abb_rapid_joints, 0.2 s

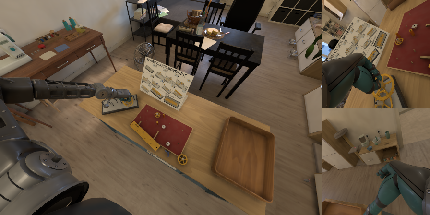R joints -56 10 68 144 54 -58 86, 254 -553 293, 78 25 -57, 9 -95 -29, 96, tips 15 -12 123, 21 106 124, 4 106 125, -13 107 122. L joints 7 101 -45 108 93 -10 -28, 438 510 142, 15 20 -97, -84 54 -2, 0, tips 14 -39 124, 25 -56 126, 6 -51 124, -10 -43 56. Torso joints 419. Base. Head 36 59. Camera 215 40 789, 42 31 -85, 59 -81 0
T_ROB_R: MoveAbsJ [-55.8,10.3,68.0,143.7,54.2,-57.7,86.2], vmax, fine, tool0;
T_ROB_R: g_MoveTo 96.0;
T_ROB_R: Set_thumb [14.9,-12.0,123.1];
T_ROB_R: Set_index [21.1,105.6,124.2];
T_ROB_R: Set_middle [3.9,106.3,125.3];
T_ROB_R: Set_ring [-12.6,106.7,121.6];
T_ROB_L: MoveAbsJ [6.8,101.2,-45.2,108.2,93.3,-9.8,-27.5], vmax, fine, tool0;
T_ROB_L: g_MoveTo 0.0;
T_ROB_L: Set_thumb [13.9,-39.5,123.6];
T_ROB_L: Set_index [24.7,-55.8,126.2];
T_ROB_L: Set_middle [5.5,-50.6,123.5];
T_ROB_L: Set_ring [-9.9,-42.9,55.7];
Set_torso [419.4];
Set_base [0.0,0.0,0.0];
Set_head [36.0,58.7];

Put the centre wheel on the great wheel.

T_ROB_R: MoveAbsJ [-55.8,10.4,68.1,143.8,54.2,-57.8,86.3], vmax, fine, tool0;
T_ROB_L: MoveAbsJ [20.3,100.6,-58.4,102.3,118.0,-12.0,-51.4], vmax, fine, tool0;
T_ROB_L: Set_thumb [15.8,-49.2,120.3];
T_ROB_L: Set_index [22.1,-46.2,122.7];
T_ROB_L: Set_middle [5.9,-49.5,122.9];
T_ROB_L: Set_ring [-9.9,-42.1,56.3];
Set_torso [418.6];
